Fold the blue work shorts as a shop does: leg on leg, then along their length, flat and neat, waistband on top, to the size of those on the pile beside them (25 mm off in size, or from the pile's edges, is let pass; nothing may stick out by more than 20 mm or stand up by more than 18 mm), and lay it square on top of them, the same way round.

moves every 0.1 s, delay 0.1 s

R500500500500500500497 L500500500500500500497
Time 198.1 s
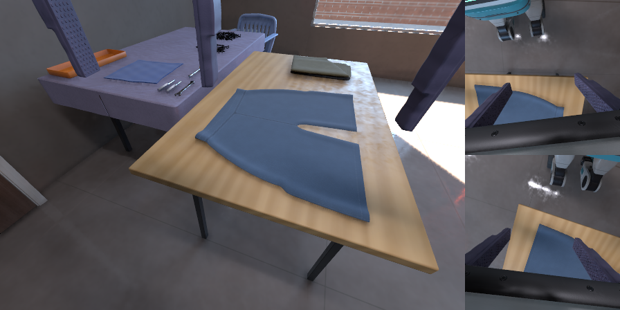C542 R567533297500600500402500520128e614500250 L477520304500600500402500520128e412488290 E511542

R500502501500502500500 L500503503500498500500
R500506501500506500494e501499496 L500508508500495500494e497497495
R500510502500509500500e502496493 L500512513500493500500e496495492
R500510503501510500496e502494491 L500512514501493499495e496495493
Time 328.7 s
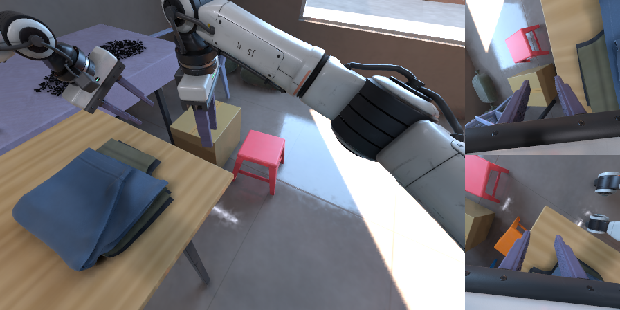C549 R486586341502600503487503401050e545539299 L438588366530587540447550431051e378519276 E503549

B515501574
B514501571
B513501566
B512501560
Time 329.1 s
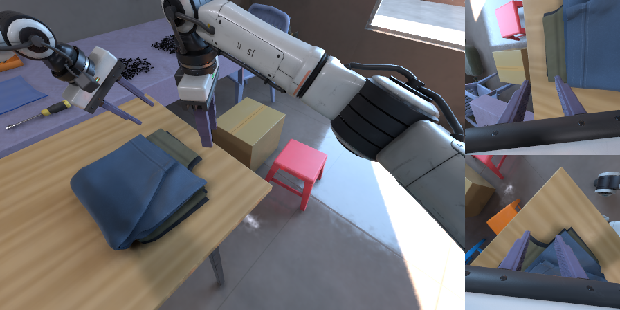C549 R486586341502600503487503401050e545539299 L438588366530587540447550431051e378519276 E503549

B510501554
B509501547
B508500540
L501500500 B506500532
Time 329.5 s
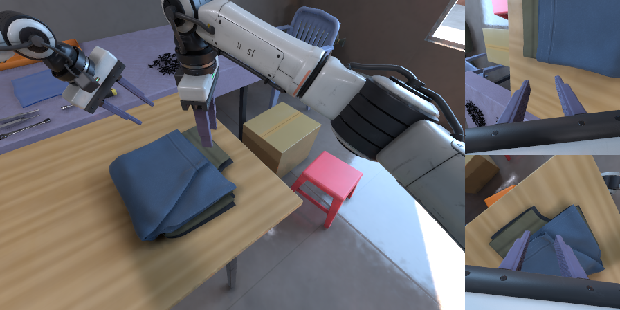C549 R486586341502600503487503401050e545539300 L438588366530587540447550431051e378519276 E503549

R501500500 B504500524
R501500500 L501500500 B503500515
L501500501
hold
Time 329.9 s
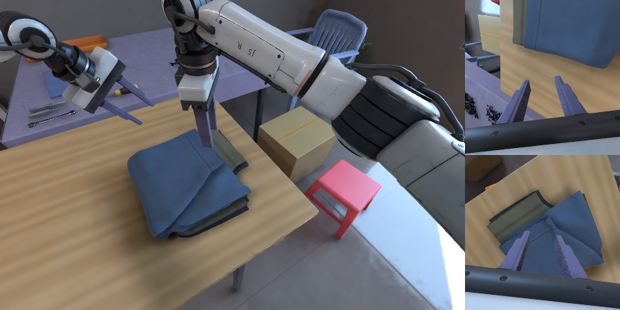C549 R486586341502600503488503401050e545540300 L438588366530587540447550431051e378519276 E503549

R501500500
hold
L500500500
hold
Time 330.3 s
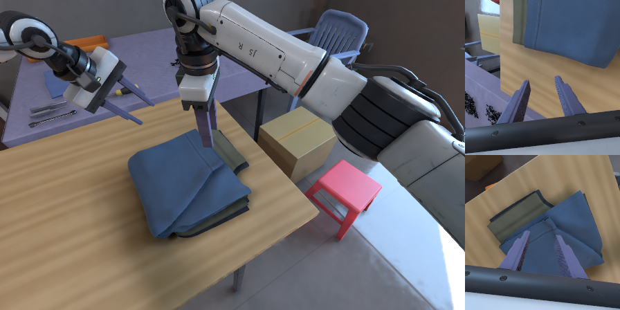C549 R486586341502600503487503401050e545540300 L438588367530587540447550431051e379519277 E503549

hold
R504500491500496500500e511500502 L507501497498502502500
R508500482500493500500e522500503 L514502494495504503500
R511500477499491501500e525495504 L520503493494505504500
R511501474498488501500e527490503 L522504492493506505503
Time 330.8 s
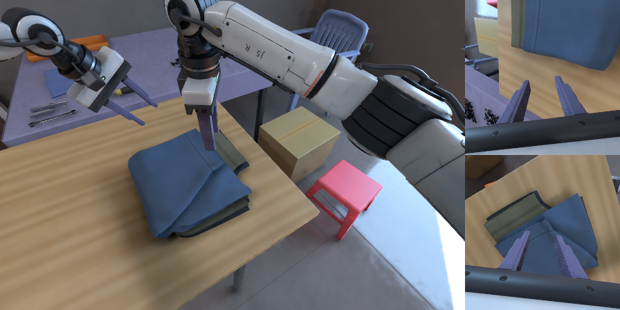C549 R488586337502600503493503400050e550540300 L441588365529589536444546431051e381518279 E503549

R511501471498487500500e528489501 L524506491492506506500
R512502470498486500500e527487500 L526507491492507506500e515495512
R512502470498485501500e525484499 L528507491492508506500e528497522
R510503471498485501500e521489498 L528509491490507507500e534498524
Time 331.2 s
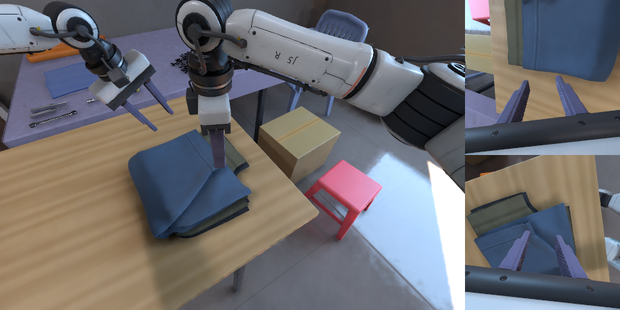C549 R493588325501600502512502401050e562536301 L452591361525594523434534433054e390516287 E503549

R509503473498486500500 L528509492492507508500e534497521
R508503475499487500500 L527511492495506508500e532497518
R507505476499487500500 L526512492496505508500e533499517
R506506479499488500500 L526513493496505507503e533501515
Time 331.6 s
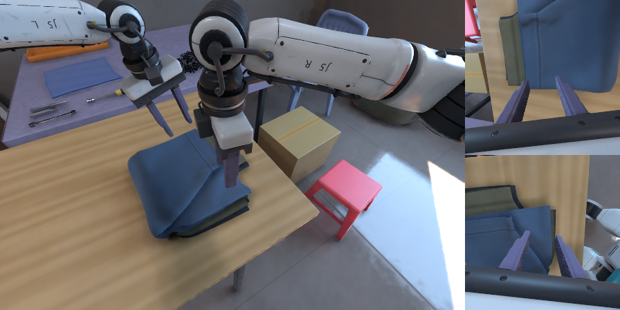C549 R497588313500600501533501406050e570533300 L464595358515598509424518437054e405514297 E503549

R505507482499489500500 L524513495496505507500
R504507485499490499500 L520512496496505507500
R503506488499491499500 L518511496497504506500
R501505490500493500500 L515509497498503504500
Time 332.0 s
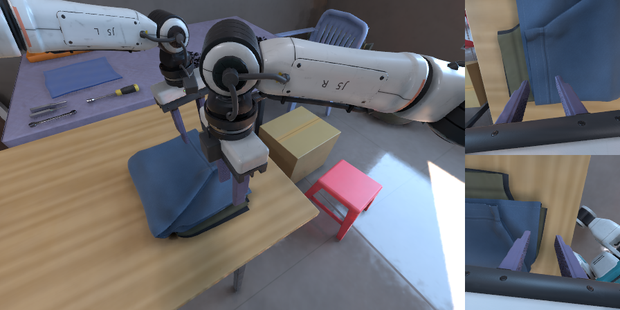C549 R499591305500600500549500413050e573535300 L474600355504600502418504443057e419515303 E503549

L508505498499502502500
R500501499500499500500
R500500500 L500500500
hold
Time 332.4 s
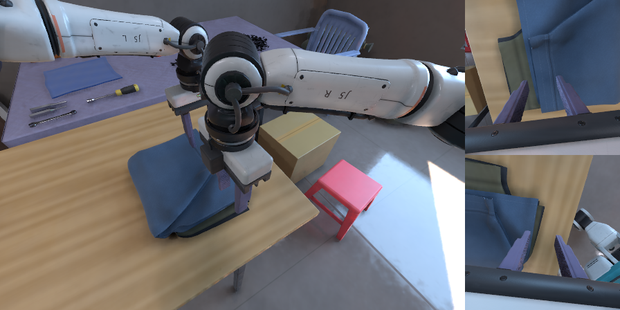C549 R499593302500600501555500416050e574536300 L479603354500600500416500445057e425517304 E503549

hold
hold
L500503500
L500507500499500501500
L499510500
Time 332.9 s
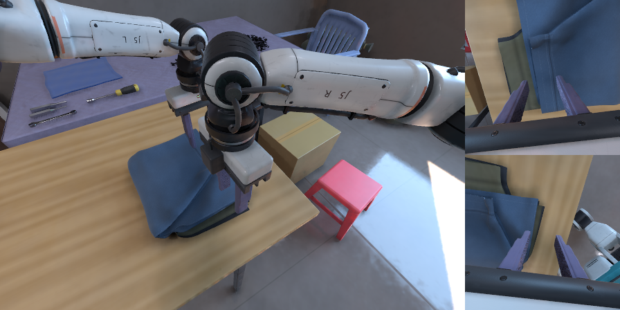C549 R500593302500600500555500416050e574536300 L479603354500600500416500445057e425517304 E503549

L500510500499500501500
L499511500499500502500
L500511500
L500511500500500501500
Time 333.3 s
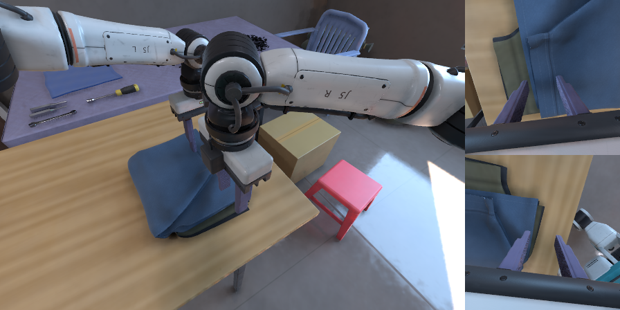C549 R500593302500600500555500416050e574536300 L478608354498600498417497445057e428520305 E503549

L500511500499500501500
L500510500499500501500
L500507500
L499504500500500501500
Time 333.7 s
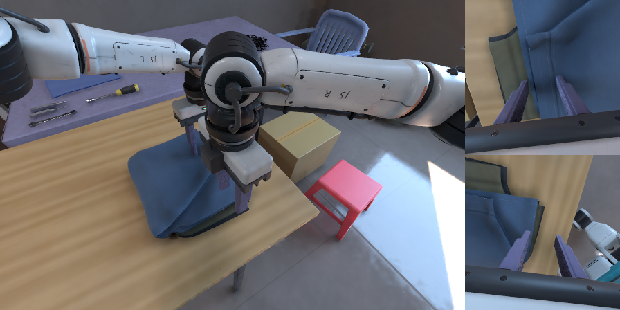C549 R500593302500600500555500416050e574536300 L478612354496600497416495445057e429523306 E503549

hold
hold
L499501499500500500497
L498501498
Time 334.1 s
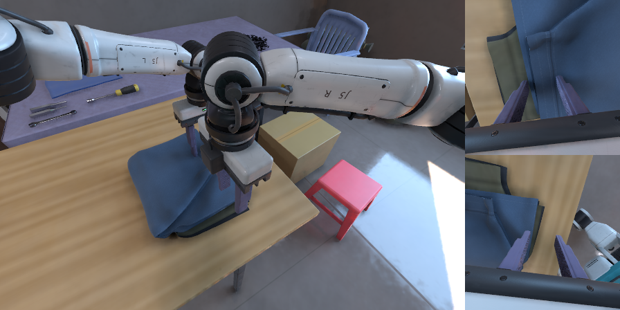C549 R500593302500600500555500416050e574536300 L478613354495600497417494445057e430523306 E503549

L497501498
L497501499500500500497
L497501498
L498500498500500500497
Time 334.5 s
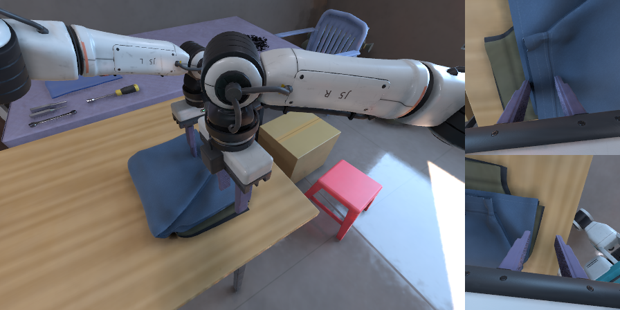C549 R500593302500600500555500416050e574536300 L477613353495600497417494445050e429523306 E503549

L497501499
L497501499500500499497
L497501498
L498500498500500500497
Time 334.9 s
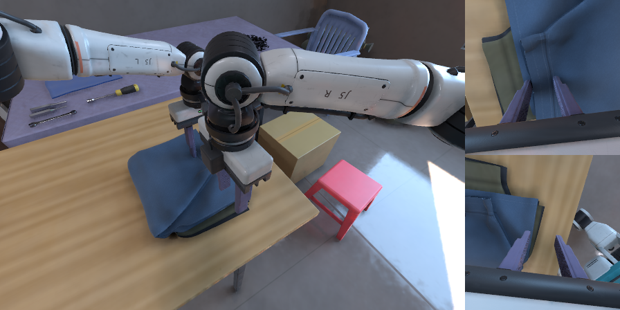C549 R500593302500600500555500416050e574536300 L476613353496600497417495445044e427522306 E503549

hold
L499501500500500500497
hold
L500501500500500500497
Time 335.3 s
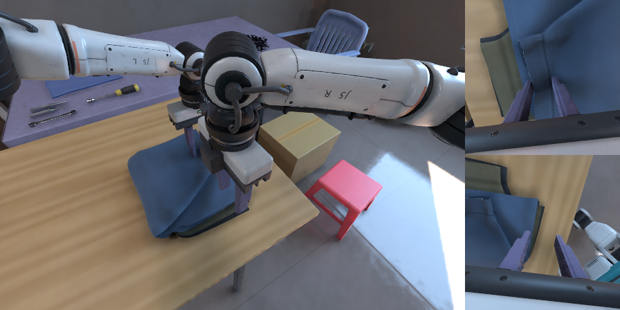C549 R500593302500600500555500416050e574536300 L475613352496600497416495445038e426522306 E503549

hold
L500501500500500500497
L500500500
L500500500500500500497
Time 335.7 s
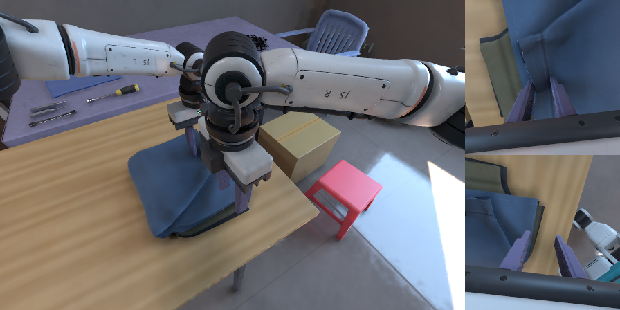C549 R500593302500600500555500416050e574536300 L475613352495600497417494445033e426522306 E503549

L499500500
L499500499500500499497
L499500499
L499501499500500500497
